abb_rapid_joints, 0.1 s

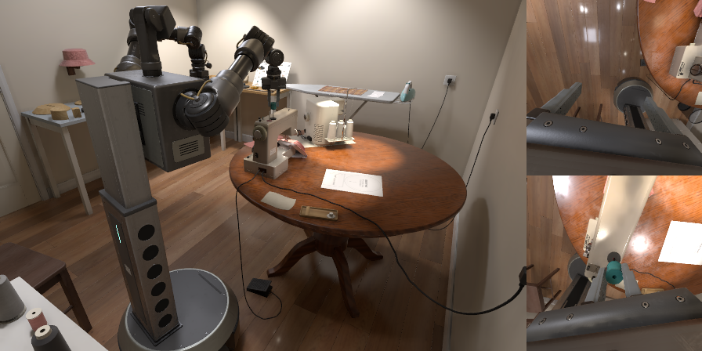R joints 121 -13 -132 50 -71 54 -73, 622 -25 1104, 0 0 -100, 70 -71 0, 26. L joints 140 42 -135 101 -75 32 140, 501 388 1113, 0 0 -100, 0 -100 0, 110. Torso joints 722. Base. Camera -447 -986 1448, 64 62 -45, 69 -72 0
T_ROB_R: MoveAbsJ [121.3,-13.5,-132.3,50.5,-70.8,54.2,-73.2], vmax, fine, tool0;
T_ROB_R: g_MoveTo 26.4;
T_ROB_L: MoveAbsJ [139.5,41.7,-134.9,101.5,-75.5,32.5,139.6], vmax, fine, tool0;
T_ROB_L: g_MoveTo 110.0;
Set_torso [721.7];
Set_base [0.0,0.0,0.0];

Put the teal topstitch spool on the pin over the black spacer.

T_ROB_R: MoveAbsJ [120.8,-12.8,-131.2,51.5,-70.6,52.6,-72.6], vmax, fine, tool0;
T_ROB_R: g_MoveTo 20.5;
